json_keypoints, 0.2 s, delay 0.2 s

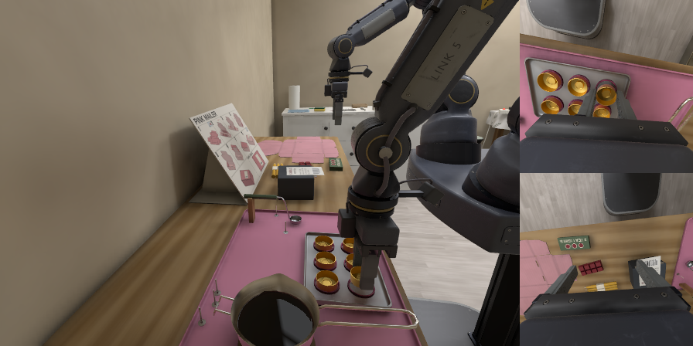R 379 -234 216, 0 0 -100, 0 100 0, 110. L 368 325 44, 0 0 -100, -10 99 0, 36. Base. Camera 455 705 361, 20 -92 -35, -98 -20 -5
{"right": {"points": [379.3, -233.6, 336.2, 379.1, -298.5, 216.2, 379.1, -168.5, 216.2]}, "left": {"points": [367.1, 325.7, 163.7, 364.7, 353.4, 43.7, 370.4, 297.3, 43.8]}, "base": [0.0, 0.0, 0.000]}

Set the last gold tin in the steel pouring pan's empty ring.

{"left": {"points": [365.9, 323.8, 147.7, 362.7, 359.9, 27.9, 370.0, 288.9, 27.5]}, "base": [0.0, 0.1, 0.000]}
